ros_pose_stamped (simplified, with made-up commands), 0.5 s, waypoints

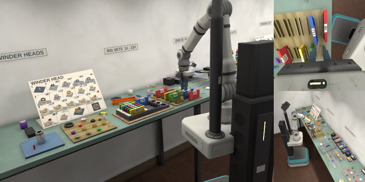R 388 59 85, 0 1 -100, -95 -30 0, 21. Base. Camera -875 728 509, 93 -25 -28, -29 -95 -8
pose: {position: {x: 0.3878, y: 0.0587, z: 0.0847}, orientation: {x: -0.806, y: 0.591, z: 0.003, w: 0.005}}
gripper: {position: 0.0209}
base: {forward: 0.0000, left: 0.0000, turn_left: 0.000}

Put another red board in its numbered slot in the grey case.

pose: {position: {x: 0.3823, y: -0.0111, z: 0.0832}, orientation: {x: -0.804, y: 0.595, z: 0.001, w: 0.001}}
